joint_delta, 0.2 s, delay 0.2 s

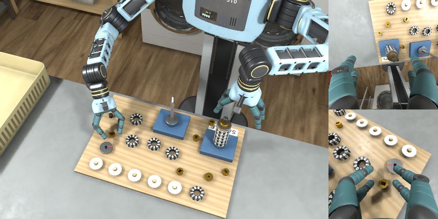R joints 32 41 -32 89 67 -60 62, 594 -202 53, 45 48 -75, 73 -68 0, 41, tips 19 -28 131, 19 29 131, -19 29 131, -19 -29 131. L joints 111 49 -96 101 -75 97 -38, 469 202 263, 0 0 -100, 0 -100 0, 112, tips 19 66 131, 19 -66 131, -19 -66 131, -19 66 131. Torso joints 731. Camera 1116 266 1111, -53 -26 -81, -44 90 0

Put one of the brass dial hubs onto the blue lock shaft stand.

R491495498488498514488477t500513498i500484497m500485497r500517497
